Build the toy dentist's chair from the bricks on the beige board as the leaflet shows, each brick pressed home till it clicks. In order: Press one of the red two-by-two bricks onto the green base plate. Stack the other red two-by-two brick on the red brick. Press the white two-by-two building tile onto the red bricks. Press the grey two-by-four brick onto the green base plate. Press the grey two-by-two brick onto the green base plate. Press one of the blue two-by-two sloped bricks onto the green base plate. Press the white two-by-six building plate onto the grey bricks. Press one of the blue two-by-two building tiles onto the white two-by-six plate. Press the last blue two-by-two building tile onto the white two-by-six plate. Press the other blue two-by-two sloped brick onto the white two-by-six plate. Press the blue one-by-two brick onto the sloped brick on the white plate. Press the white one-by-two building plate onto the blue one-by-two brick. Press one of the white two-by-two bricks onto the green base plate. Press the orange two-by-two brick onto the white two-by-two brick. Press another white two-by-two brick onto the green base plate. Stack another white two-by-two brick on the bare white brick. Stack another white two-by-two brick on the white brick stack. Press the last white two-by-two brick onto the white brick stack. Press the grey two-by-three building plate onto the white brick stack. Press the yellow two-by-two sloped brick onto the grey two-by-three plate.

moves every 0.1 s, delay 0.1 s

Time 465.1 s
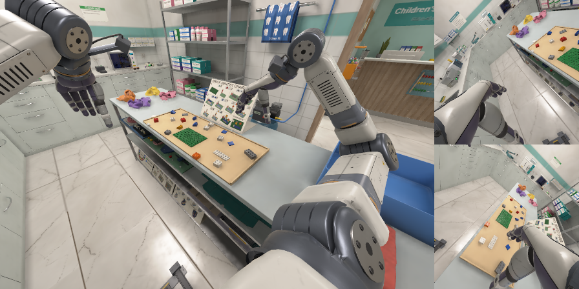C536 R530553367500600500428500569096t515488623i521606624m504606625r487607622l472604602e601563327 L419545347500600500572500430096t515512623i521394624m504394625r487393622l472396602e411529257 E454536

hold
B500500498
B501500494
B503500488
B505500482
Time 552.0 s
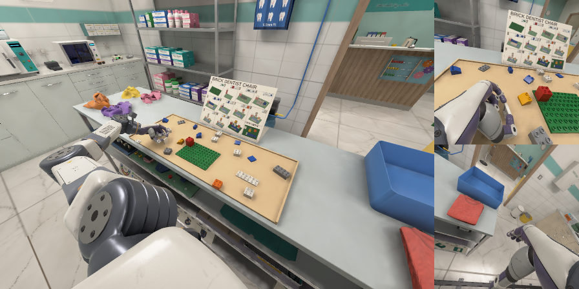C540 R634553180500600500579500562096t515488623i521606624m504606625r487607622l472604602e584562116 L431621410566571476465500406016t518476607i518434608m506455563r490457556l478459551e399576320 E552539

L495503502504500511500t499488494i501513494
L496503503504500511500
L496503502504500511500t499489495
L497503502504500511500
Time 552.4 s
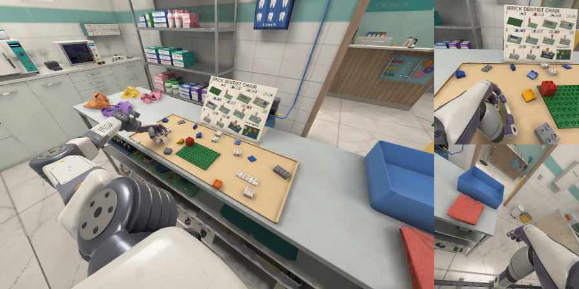C540 R634553180500600500579500562096t515488623i521606624m504606625r487607622l472604602e584562116 L429621411555581480465500406016t519476607i517434608m506455563r490457556l478459551e397573318 E552539

L497504502504500511500e495488497
L497504502504500511500e495487497
L497504502503500511500
L498504502503500511500
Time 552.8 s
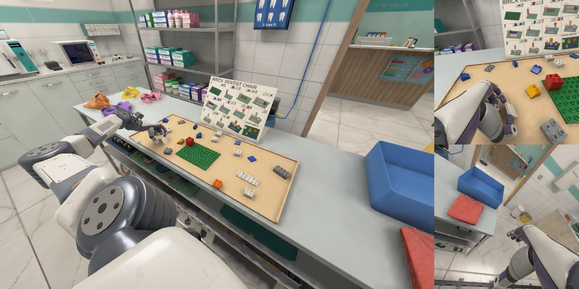C540 R634553180500600500579500562096t515488623i521606624m504606625r487607622l472604602e584562116 L427622412543589484465500406016t518476607i517434607m506455563r490457556l478459551e396569317 E552539

L498505502504500511500
L499505502504500511500
L499505502504500511500
L499505501504501511500
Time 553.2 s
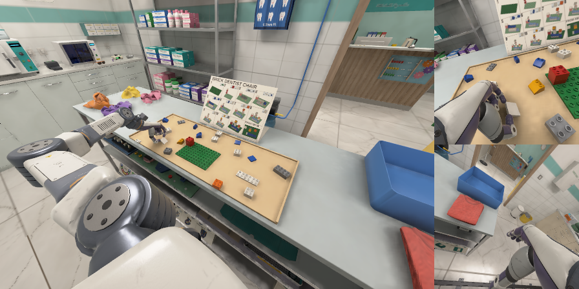C540 R634553180500600500579500562096t515488623i521606624m504606625r487607622l472604602e584562116 L425623412531595489466500406016t518476607i517434607m506455563r490457556l478459551e395566316 E552539

L500506501504501511500
L500506501504500511500
L501506501504500511500
L501506501504500511500
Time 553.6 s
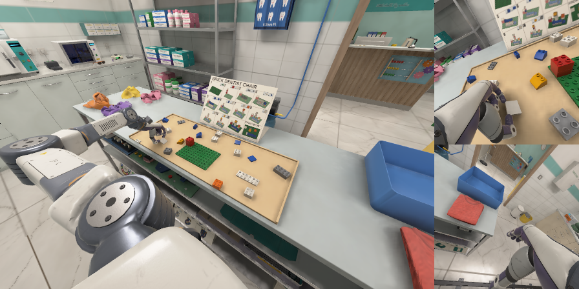C540 R634553180500600500579500562096t515488623i521606624m504606625r487607622l472604602e584562116 L424625413517598494466500406016t517475607i517434607m506455563r490457556l478459551e394562314 E552539

L502506501504501511500
L502505501504501511500t501489496i502512496
L500503500503500509500t500503502i498492505m500501511r500503510l501502508
hold
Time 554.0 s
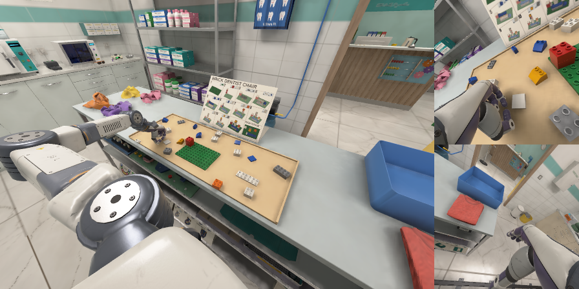C540 R634553179500600500579500562096t515488623i521606624m504606625r487607622l472604602e584562115 L424627413503600499465500406000t518464603i520447603m506455563r490457556l478459551e393558314 E552539

Lt500505503
hold
Lt500503501i500497500
L500496500t500505501i500495500
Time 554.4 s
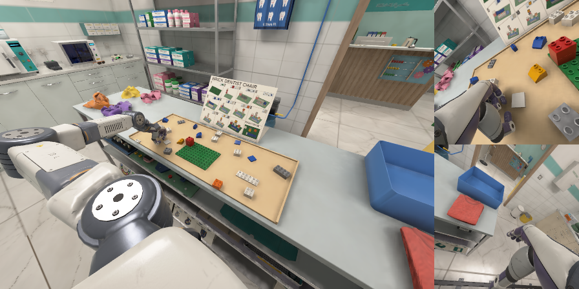C540 R634553179500600500579500562096t515488623i521606624m504606625r487607622l472604602e584562115 L424627413500600500466500406009t518470606i518436608m506456574r490460566l479461559e393557314 E552539

L500490500
L502483499500506500500i499498500
L504479499500515500500t499502500i499498500
L510478498500522500500t499508501i499493500
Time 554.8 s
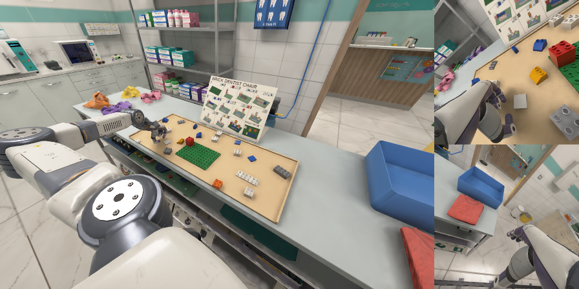C540 R634553179500600500579500562096t515488623i521606624m504606625r487607622l472604602e584562116 L424623413500600500461500408015t518474607i517432608m506456574r490460566l479461559e393558314 E552539

L516479496500524500500
L519484495500524500500t499505500
L517490495500523500500
L511496497500516499500t500500499
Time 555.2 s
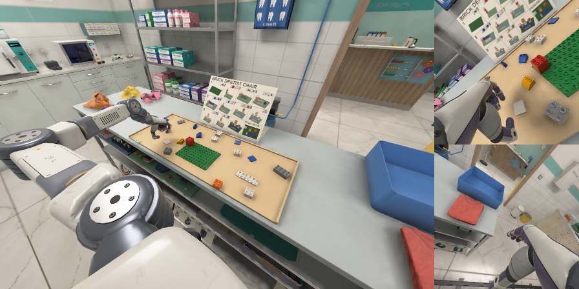C540 R634553179500600500579500562096t515488623i521606624m504606625r487607622l472604602e584562116 L431615411500600500431500428026t516481607i516425608m506456574r490460566l479461559e394560316 E552539

L506499498500508499500
hold
hold
hold
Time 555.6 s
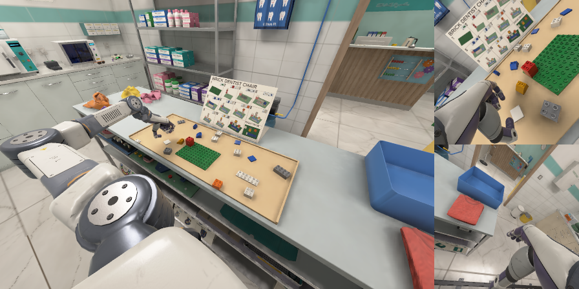C540 R634553179500600500579500562096t515488623i521606624m504606625r487607622l472604602e584562116 L432614410500600500426501433026t517481607i516425608m506456574r490460566l479461559e395561317 E552539

L499515500499499501500
L499528500
L499532500
L500525500
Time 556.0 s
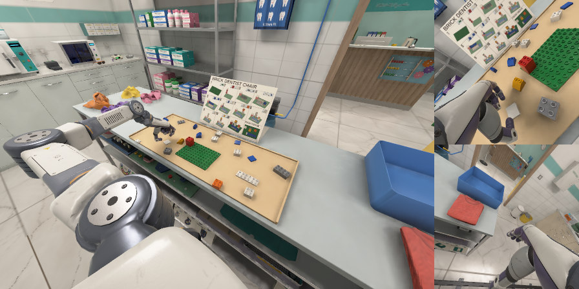C540 R634553179500600500579500562096t515488623i521606624m504606625r487607622l472604602e584562115 L432623410500600499426499433026t517481607i516425608m506456574r490460566l479461559e396562318 E552539

L500517500
L501510500
L500505500
hold
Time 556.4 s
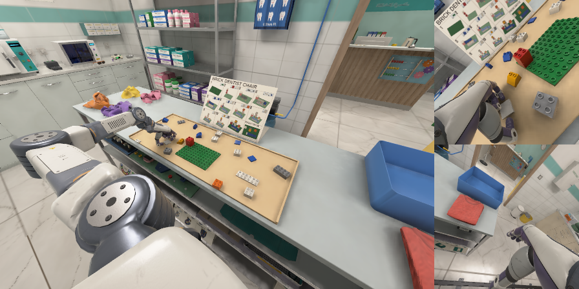C540 R634553179500600500579500562096t515488623i521606624m504606625r487607622l472604602e584562116 L432628410500600500426500433026t517481607i516425607m506456574r490460566l479461559e396563319 E552539

hold
Lt500494500i500506500
Li500502500
Lt500495498i501506498m500500499r500500499l500500499
Lt501491497i502510497m500500497r500500497l500500497
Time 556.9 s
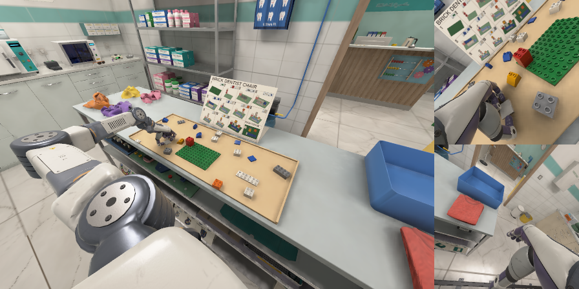C540 R634553179500600500579500562096t515488623i521606624m504606625r487607622l472604602e584562116 L432628410500600500426499433018t517476606i517429607m506456574r490460565l479461559e396563319 E552539

Lt501488496i502513495
Lt501488497i502511496m500500497r500500497l501499497
L500499500t501487496i502513496m500500497r500500497
L500495500t501487495i502513495m500500497l501499498
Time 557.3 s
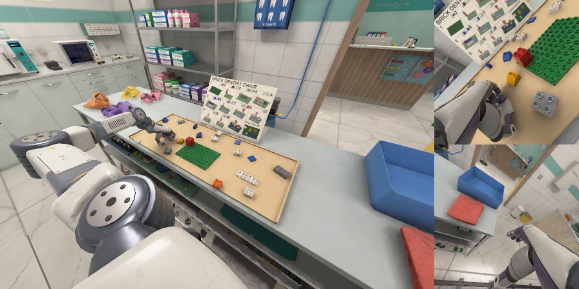C540 R634553179500600500579500562096t515488623i521606624m504606625r487607622l472604602e584562116 L432628410500600500426499433015t517474607i517431607m506456569r490460561l479460555e396563319 E552539

L502488500t501486494i502514494m500500497r500499497l500500498
L507474499m500500497l500500498e498498497
L512465498
L510473498m500500497r500499498l500499498
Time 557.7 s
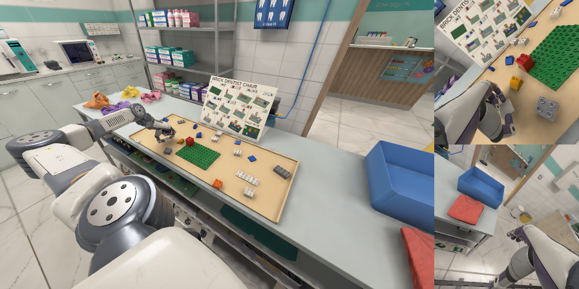C540 R634553179500600500579500562096t515488623i521606624m504606625r487607622l472604602e584562116 L435617410500600500426500433015t517474607i517432607m506456566r490459559l479459553e395562317 E552539

L505489499
hold
Lm500499498r500499499
hold
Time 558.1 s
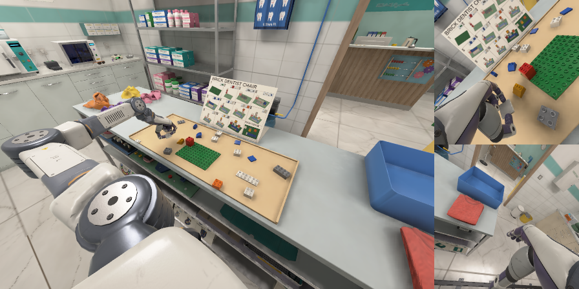C540 R634553179500600500579500562096t515488623i521606624m504606625r487607622l472604602e584562115 L435616410500600500426499433015t517474607i517432607m506456563r490458557l478459552e395561317 E552539

L505497499500498499500
L514490498500494499500
L526487495499491499500
L538489493499490499500
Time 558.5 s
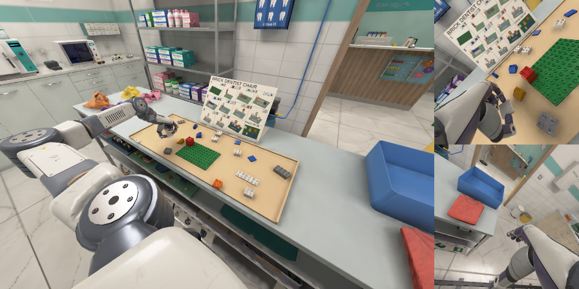C540 R634553179500600500579500562096t515488623i521606624m504606625r487607622l472604602e584562115 L440613409501600499431500428015t517474607i517432607m506455562r490458557l478459551e395559317 E552539

L546494492499490499500
L549498492499490499500
L544501492500492499500
L535504493
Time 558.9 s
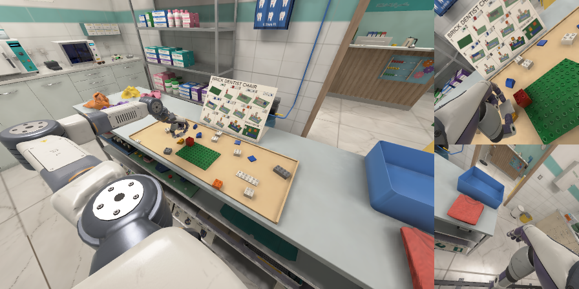C540 R634553179500600500579500562096t515488623i521606624m504606625r487607622l472604602e584562116 L459612405502600498441500419015t517474607i517432607m506455562r490458557l478459551e397555320 E552539

L522504496
L511503498
hold
hold
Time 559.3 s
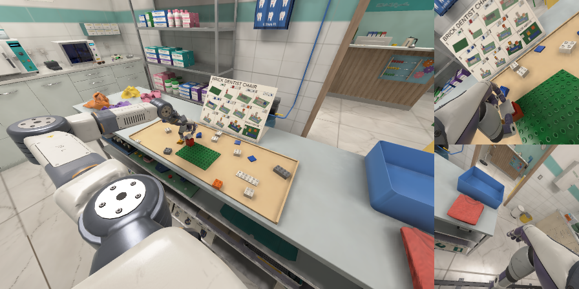C540 R634553179500600500579500562096t515488623i521606624m504606625r487607622l472604602e584562116 L465613404502600498442500419015t517474607i517432607m506455562r490458557l478459551e398554322 E552539

hold
L500504500499499500500t501483492i503517492r500499499
L501508500499499501500t501482492
L501508501t501481491i503518491
L500504502500499500500
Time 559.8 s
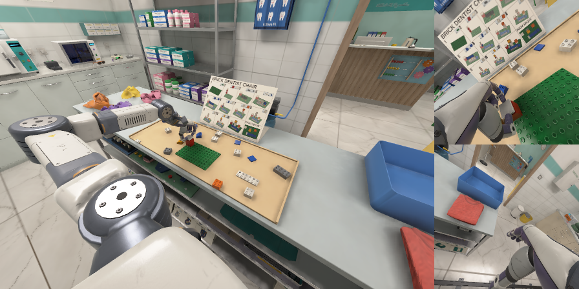C540 R634553179500600500579500562096t515488623i521606624m504606625r487607622l472604602e584562115 L465615404501600498442499418015t517474607i517432607m506455562r490457556l478459551e398554323 E552539

L499502502500501500500
L498501502500503500500
L498501501500500500500e498505499
L498501499500497500500e498503497
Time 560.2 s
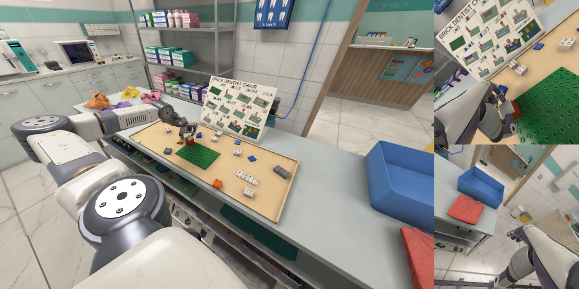C540 R634553179500600500579500562096t515488623i521606624m504606625r487607622l472604602e584562116 L464616405501600498441499419015t517474607i517432607m506455562r490457556l478459551e398555323 E552539

L499501498500498500500
L500501498500502500500
L502501499
L502501499500500500500
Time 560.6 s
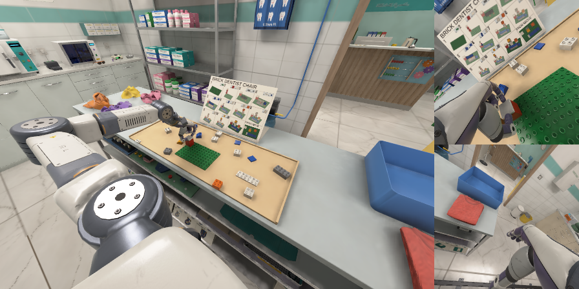C540 R634553179500600500579500562096t515488623i521606624m504606625r487607622l472604602e584562116 L464616404501600498442499419015t517474607i517431607m506455562r490457556l478459551e398555323 E552539

L502502500
L501502500i504519491
L501505500t502480490i504520490
L500507500t502479490
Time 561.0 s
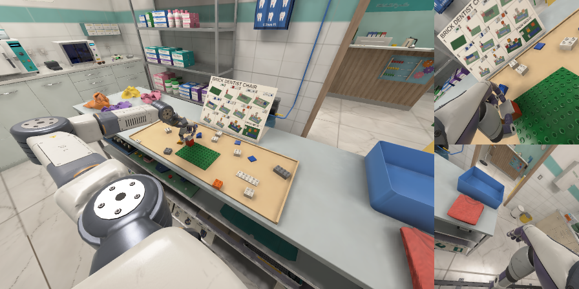C540 R634553180500600500579500562096t515488623i521606624m504606625r487607622l472604602e584562116 L464616405502600498442500418015t517474606i518432607m506455562r490457556l478459551e398555323 E552539

L501510499
L500512499
hold
hold
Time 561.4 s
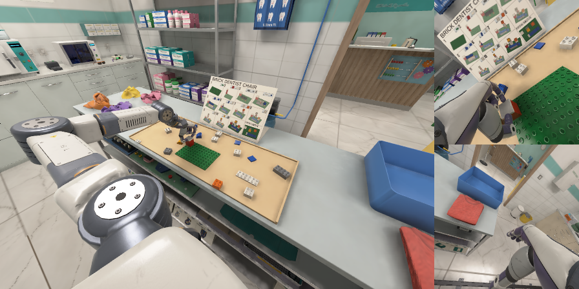C540 R634553180500600500579500562096t515488623i521606624m504606625r487607622l472604602e584562116 L464617405502600499442500418016t517474606i517431607m506455562r490457556l478459551e398555323 E552539

hold
L500506499t501484494i503516493
L500503499t500494498i501506498
L500502499t500501500i500499500
L500501499t499504500i499497500
Lt499506501i499495500
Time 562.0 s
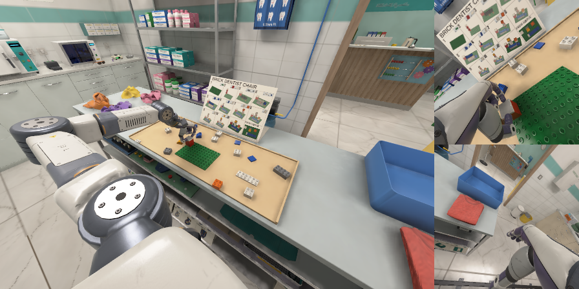C540 R634553179500600500579500562096t515488623i521606624m504606625r487607622l472604602e584562115 L464617404501600498442499418016t517474606i517431607m506455562r490457556l478459551e398555323 E552539

L500498500t500504500
L500494500t500502500m500501502r500501501l500501501
L501489500t500501500m500501506r500501502l500501504
L504482499m500500507r500502506l500501503
